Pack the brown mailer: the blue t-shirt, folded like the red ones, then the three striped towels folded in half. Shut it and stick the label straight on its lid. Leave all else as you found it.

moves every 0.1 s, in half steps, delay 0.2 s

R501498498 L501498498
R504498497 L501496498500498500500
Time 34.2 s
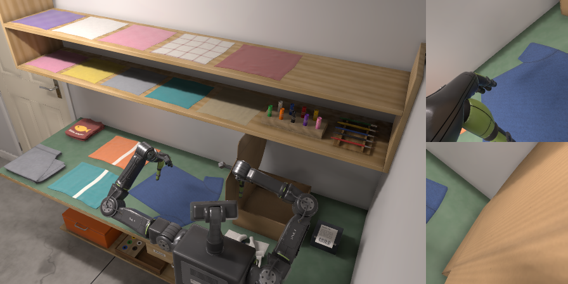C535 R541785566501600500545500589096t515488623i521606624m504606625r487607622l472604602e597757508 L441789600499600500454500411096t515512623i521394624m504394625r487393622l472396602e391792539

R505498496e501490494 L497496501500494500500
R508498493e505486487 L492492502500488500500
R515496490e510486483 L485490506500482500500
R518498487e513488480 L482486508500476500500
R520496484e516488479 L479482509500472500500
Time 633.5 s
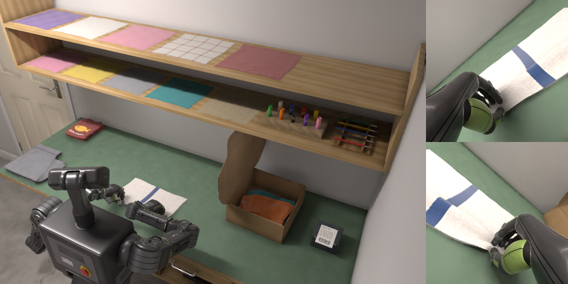C535 R428834570511597521547477585005t516544620i520561623m504567624r487565622l472566609e477790498 L379836595512597520449523417005t517457620i521440623m504432624r487435622l472433609e314813508

R499502493496502503500t500504499i500495499m500496500r500497499l500498500 L498500495499500502500i500505499m500503500
Rt500505498i500494498m500495499r500497499l500498500 Lt500496499i500505499m500504500r500503500l500503500
Rt500506498r500497500l500498500 L499500497497500501500r500503500l500503500
Lt500498500
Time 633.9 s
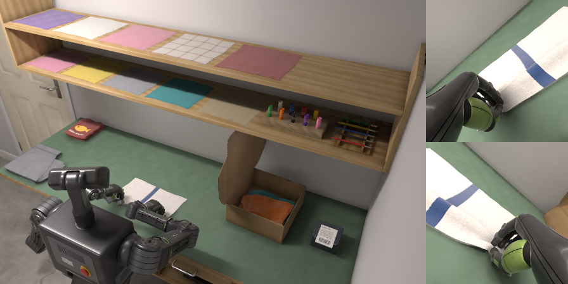C535 R428835570510598519548478585004t516544620i520560624m504565624r487563622l472563609e477790498 L379836595511598519449522417000t517453619i521443623m504436624r487438622l472436609e314813509

Rr500498500 Lt500501501i500503500r500503500l500502500
Ri500494499l500499500 L502498497t499504502i500501500l500502500
Rt500504499r500498499 Lt499506502i500500501
Rt500502500i500495499m500499501l500499500 Lt499506502i500499500r500502500l500502500
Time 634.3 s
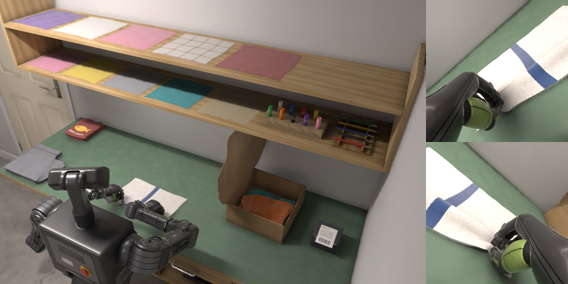C535 R428835570510598519548479585001t516544620i521560624m504561623r487561622l472562609e477790498 L379836595511598518449521417000t516453620i521443624m504437624r487441622l472439609e314813509

Rt500501500i500496499r500498500l500498500 Lt500506503m500500501
Rt499498501i500497499m500500501r500497500 Lt500505502i500498500m500499501
Rt499497502i500498500 Lt500509502i500495501m500500501r500498500l500498500
Rt499495502i500499500m500501501 Li500494501r500494500l500494500
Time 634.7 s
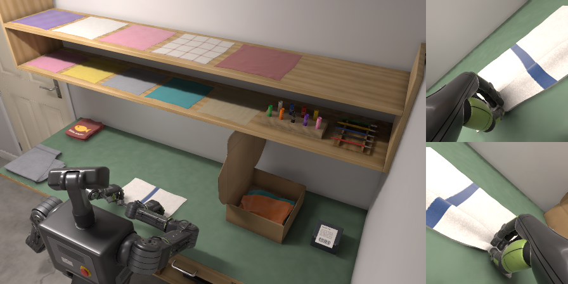C535 R428835570510598519548479585002t516543621i521560624m504561624r487560622l472560609e477790498 L379836595511598518449521417005t515460623i521443624m504437625r487443622l472441609e314813509

Rt499495502l500499500
Rr501498500 Lt500504501i500496501
R502502497
Rt500496501i500501500 Lt500504501
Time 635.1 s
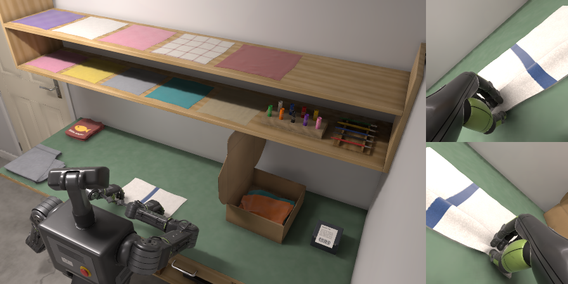C535 R428835570510598519548479585004t516541623i521559625m504560624r487558622l472559609e477790498 L379836595511598518449521417014t515466624i521437625m504437625r487438622l472436609e314813509

Rl500499500
Rt500495502i500501501 Lt500501500i499500500r500504500l501504500
Rr499500500l500501500 Lt500495499i500504499m500502500r500505500l501505500
Rt499494502m500500501r500503500l500503500 Lt501488497i500507498m500503499
Rt499493501r500504500l501505500 Lt502481494i500510497m500505498l500502500
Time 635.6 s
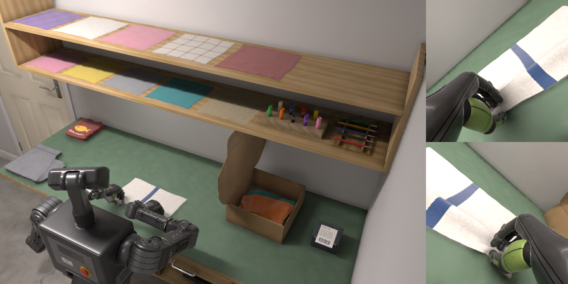C535 R428835570510598519548479585005t516540623i521559625m504560624r488557622l472558609e477790498 L379836595511598518449521417014t515467624i521437625m504438625r487440622l473438609e314813509

Rt499496501i501500500r500499500l501500500 Lt501488496i500507498l500501500
R502502497t500504499i500496499m500499500r500497500l500497500 L499498497t501490496i500507498m500505499r500501500l500501500
Rt501511497i500493498m500498499 Lm500505499r500502500l500502500
Rt502516494i499491497m500496498
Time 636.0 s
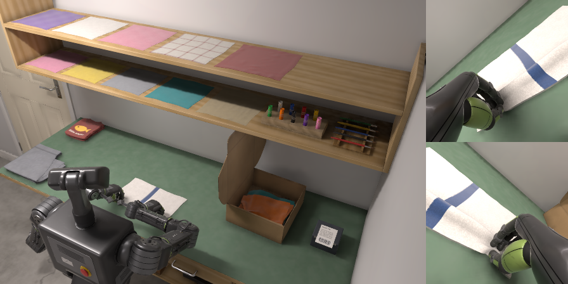C535 R428835570510598519548479585004t516540623i521558625m504560625r488557622l473560609e477790498 L379836595511598517449521417000t516453620i521444623m504440625r487442622l473441609e314813509

Ri499491497r500499500l500498500 L501498498t501494497i499505498m500505498r500502500l500502500
Rt501514494r500499500 Li499506498
hold
Rr500499500 Lt501494498
hold
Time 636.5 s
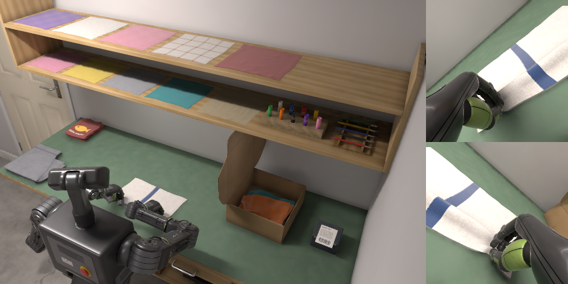C535 R427835570510598519548479585000t515543622i520558625m504557624r488555622l472557609e477790498 L379836595511598518448521417000t516452619i521444624m503441625r487445622l473443609e314813509

hold
Lt501493498i500507498r500501500l500501500
Lt501493497m501505498
hold
Lt501493497i499508497m501506498r500501499l500501500
hold
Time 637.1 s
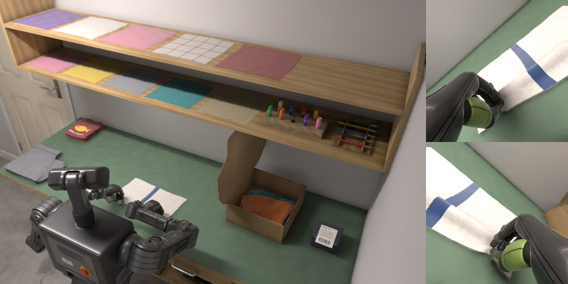C535 R427835570510598519548479585000t515543622i520558625m504557624r488554622l472556609e477790498 L379836595511598518449521417000t516452620i522444625m504441625r487445622l473444609e314813509

hold
R502498497 L500498496t501492497r500501500
R501498494 L498498495
R499498490m500498500 L496498491
R496498486 L494498485
R494496483i500490496 L494500483
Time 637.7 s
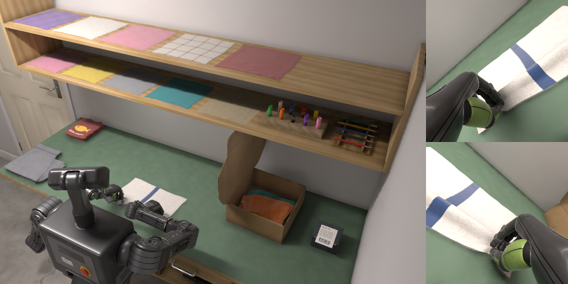C535 R427835569510598518548479585000t515544622i520558625m504558624r488554622l472556609e477790498 L378836594511598518448521417000t516452621i521444624m504442625r487447621l472445609e313813508

R493496480i500489496m500497499l500499500 L492500482i499508497l500501500
R492496482t502513495r500499500 L492498482
R494496483e500498500 L492498482
R494496483e502496501 L493498484
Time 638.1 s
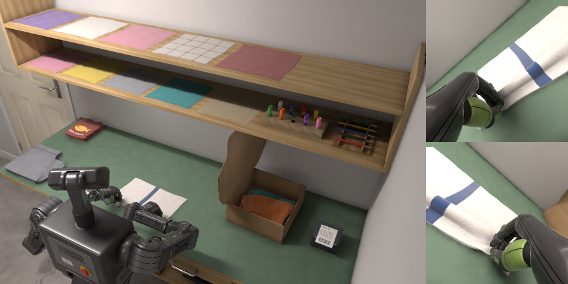C535 R426834565510598518548479585000t516545622i521558625m504557624r488554622l472556609e477791497 L377836590511598518448521417000t516452621i521444624m504442625r487447621l472445609e311813505

R494496485 L493498487
R495496488 L495500488
L498498492
R500498496
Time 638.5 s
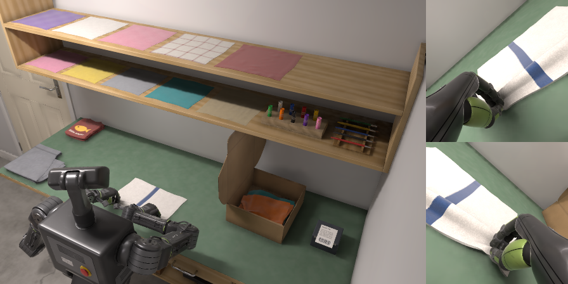C535 R424834563510598518548479585000t516545622i521558625m504556624r488553622l472555609e477791497 L375836588511598518448521417000t516451621i521444624m504442625r487447621l472446609e309812503

hold
hold
R500496496 L498498495
R498496495 L498498492
R496498491 L496498491
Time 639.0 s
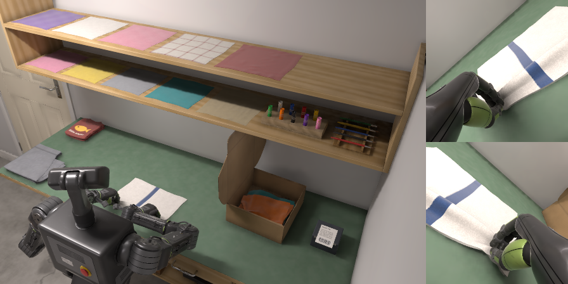C535 R424834562510598518548479585000t516545622i521558625m504556624r488553622l472555609e477791497 L375836587511598517448521417000t516451621i521444624m504442625r487447621l472446609e309812502

R494498485 L495498488
R494498483 L493498484
R494498483 L492498482502500501500
R492496482 L490498481
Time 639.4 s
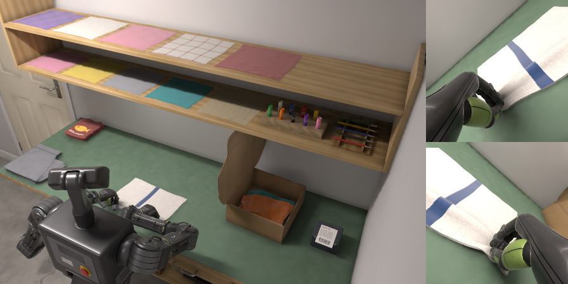C535 R423834560510598518548479585000t516545622i521558625m504556624r488553622l472555609e477792496 L374836585511598517448521417000t516451621i521444624m504442625r487447621l472446609e308812500

R492496482 L490498481
R492498482m501498499l500499500 L492498482
R492498482i499488496r500499500 L492500482
R494498483 L493500484
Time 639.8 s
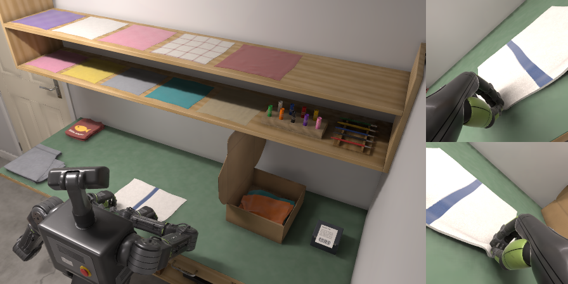C535 R421834557510598518548479585000t514548621i521558625m504555623r488553622l472555609e476793496 L372836582511598518448521417000t515452621i521444625m504442625r487447621l472446609e305811496

R494498485 L494498485
R497498489 L495498488
R498498492t501493504i500497500m500498501r500495500l500496500
Ri500496500l500495500 L498498495
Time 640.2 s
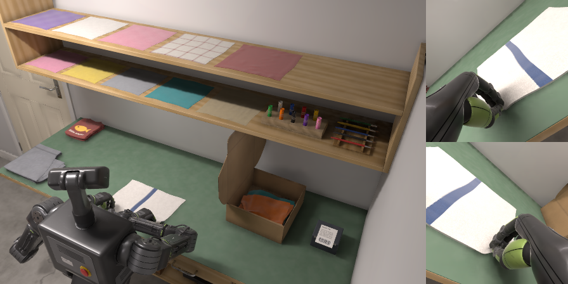C535 R420834554510598518548479585000t514550620i521556625m504556624r488552622l472555609e475794495 L370836579511598518448521417000t515451621i521444625m504443625r487447621l472446609e304810493

Rt501495504m500498501r500495500l500495500
Rt501500502i499494500m500496501
Rt501503500i499494499
Ri499493499m500495500
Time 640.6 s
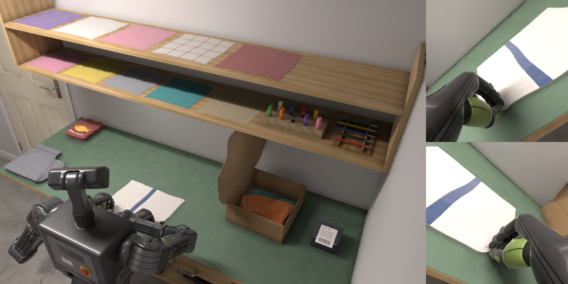C535 R420834554510598518548479585000t514543625i522554626m504554625r488547622l472549609e475794495 L370836579511598518448521417000t515451621i521444625m504443625r487447621l472446609e304810493

Ri500493498m500494499
Rt501508497i499493497m500497498
Rt502517494i499490496m500496497
Rt503524491i498487495m500495497
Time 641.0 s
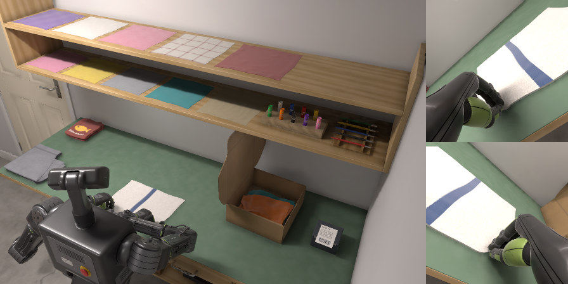C535 R420834554510598518548479585000t514542625i522551626m504550626r488547622l472549609e475794495 L370836579511598518448521417000t515451621i521444625m504443625r487447621l472446609e304810493

Rt503522491
hold
Rm501494497
hold
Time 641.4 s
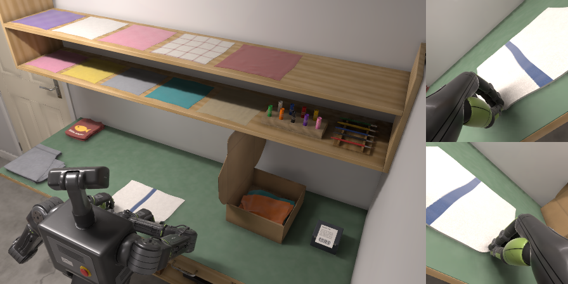C535 R420834554510598518548479585000t513546624i521551626m504551626r488547622l472549609e475794495 L370836579511598518448521417000t515451621i521444625m504443625r487447621l472446609e304810493

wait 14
R501494498 L501494498
R501492498t503514494i499491496m500496497r500502500l500502500 L501492498t501497499i500505498m500503499r500498500l500498500
R501490498t502497499i500504500m500506499r499510501l499510501 L501488498t500509502i500498500m500498500r500493500l499492501
R501486498t502494500i500504500m500504500r500507499l500508500 L501486498t500516503i500494500m500495500r500491500l500490500
R501484498t502484500i500514500m500510500r500515500l500514500 L503482499t500520504i500491501m500491501r500491500l500491500
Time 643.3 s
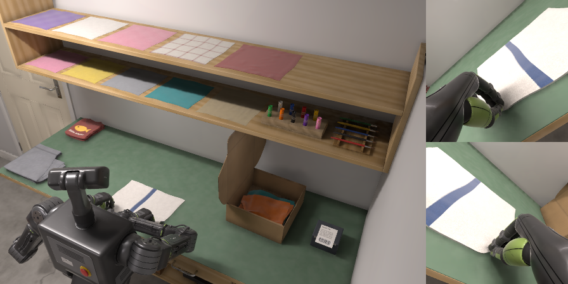C535 R420833554510598518548479585000t513544624i522550626m504551625r487549622l472552610e476794495 L370835579511598518448521417000t515453621i521443625m504443625r487445621l472443609e303810494

R504482497t502494500i500507500m500503500r500504499l501504499 L505476503t500513502i500494501m500494501r500494500l501494500
R505472498t501486500i500510498m500513500r500510500l501510500 L508462511t500511501i500492501m500492501r500491500l500491500
R506462501t500497500i500504499m500504500r500503500l501503500 L512450520t500505500i500496500m500496500r500494500l500494500
R509456505t500488500i500513500m500512500r500513500l500510500 L517446528500502500500t500509500i500490500m500491500r500490500l500490500
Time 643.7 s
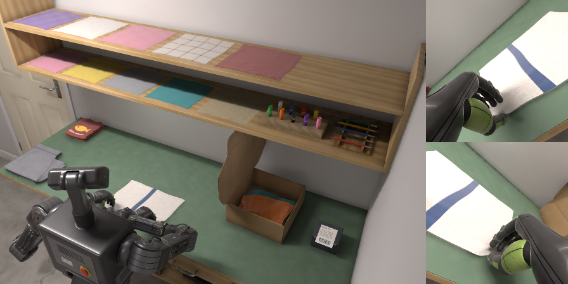C535 R420829554510598518548479585011t515533624i521559626m504560625r487560621l472562609e476792496 L371830580511598518448521417022t515472624i521435626m504434626r487435621l472433609e304809497

R510454508t500496500i500507500m500504500r500506500l500505500 L521448532500504500500t500504500i500496500m500497500r500497500l500497500
R511458509499504502500t500490500i500511500m500510500r500511500l500510500e504478514 L528456536496508503500t500507500i500493500m500493500r500493500l500493500
R510468510496506503500t500496500i500504500m500504500r500503500l500505500 L537466541495514504500m500496500r500497500l500497500
R512472516496510503500t500493500i500507500m500507500r500507500l500508500 L545470546495518504500t500506500i500495500m500495500r500495500l500495500
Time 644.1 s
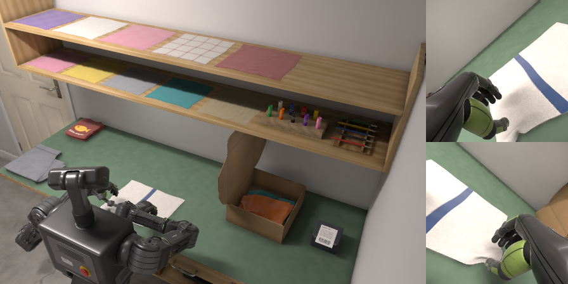C535 R422820555510598518549480585031t515524624i521570625m504570625r487571622l473572610e477789498 L375820587511598517446520418036t515479624i521427626m504428626r487427621l472425609e306807511

R514476517495514504500 L552472547494518506500i500496500m500496500r500496500l500496500
R516478520495516504500t500495500i500505500m500505500r500505500l500505500 L558472548494518506500t500504500i500496500m500496500r500496500l500496500
R517480523494516503500t500495500i500504500m500504500r500504500l500504500 L563476547494518503500t500504500i500496500m500496500r500496500l500496500
R517482523493516505500 L565480543494516503500e570486564
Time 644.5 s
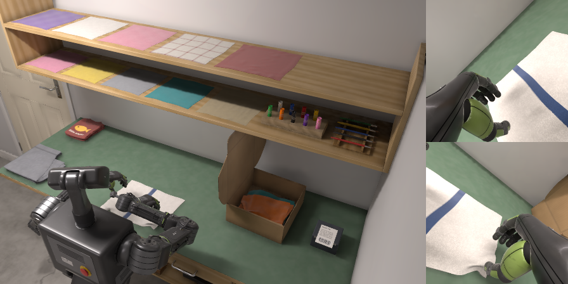C535 R425815560508599513557484581044t515517624i521577625m504577625r487577622l472579610e476786501 L385814598508599511435513425048t515484624i521422626m504421626r487421621l472419609e315803530

R516484525494514506500t500496500i500504500m500504500r500504500l500504500 L566484541495516504500t500503500i500497500m500497500r500497500l500497500
R516486525495514504500e492474518 L565486539497516505500
R515486522495516504500t500498500e497464521 L565488536497516505500
R511488522495516504500e494466519 L566490530496514503500
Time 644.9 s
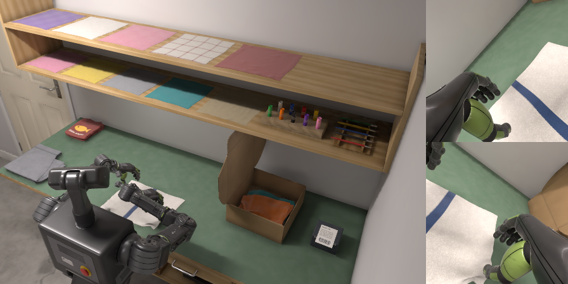C535 R428812565506600507566491574054t515513624i521581625m504581625r487582622l472584610e474783504 L399811608505600505426507433055t515488624i521418626m504418626r487418621l472415609e330798543

R506490522495514504500e486474517 L566490525498510503500
R501490519495512504500e484478516 L563490519498508503500
R496492516497512505500e483480514 L557494513499508502500
R496492511498508503500e486480513 L541496509499506502500
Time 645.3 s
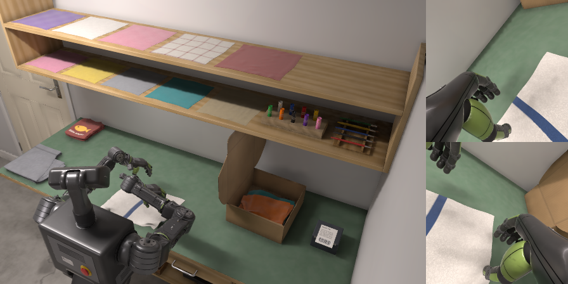C535 R429810570503600502574496567055t515512624i521582625m504582625r487582622l472585610e471777508 L412809615502600501420503440056t515488624i521418626m504417626r487417621l472415609e344793551

R499494506499506502500e493484508 L525496505
Re498492503 L512498500502502501500
hold
hold
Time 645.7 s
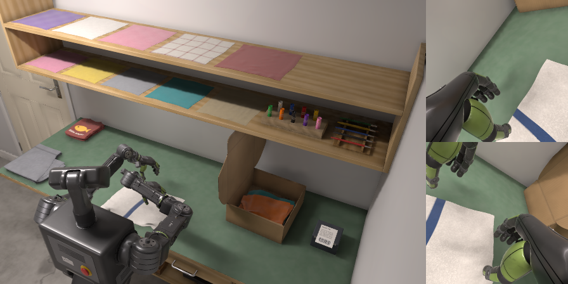C535 R428809572501600501577498563055t515512624i521582625m504582625r487582622l472585610e470773509 L418809616501600501418501442056t515488624i521418626m504417626r487417621l472415609e350790553

hold
B499502499
B498506494
B496513488
R497498498 B493520481
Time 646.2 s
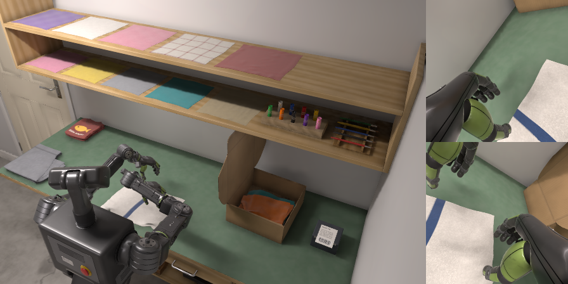C535 R428809572501600501578498563055t515512624i521582625m504582625r487582622l472585610e469773509 L419809616501600501418501443056t515488624i521418626m504417626r487417621l472415609e349790553

B490527475
B488534470
B487540465
B485545460
